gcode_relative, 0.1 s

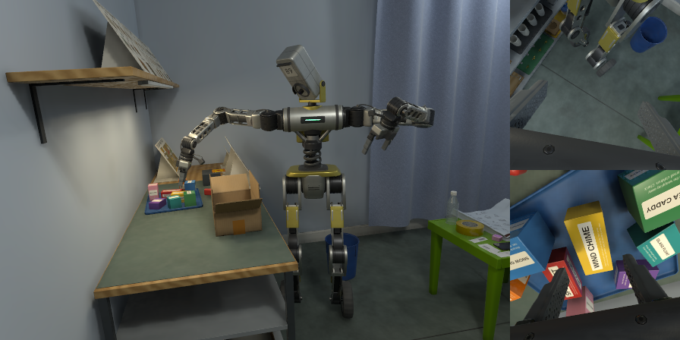R 189 -676 110, 5 -27 -96, 99 16 0, 66. L 323 254 275, -40 -31 -87, -61 79 0, 110. Base. Camera 1805 -36 556, -96 -15 -23, -14 99 -6

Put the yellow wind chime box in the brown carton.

T1 G91 G1 X-0.3 Y1.7 Z-14.9
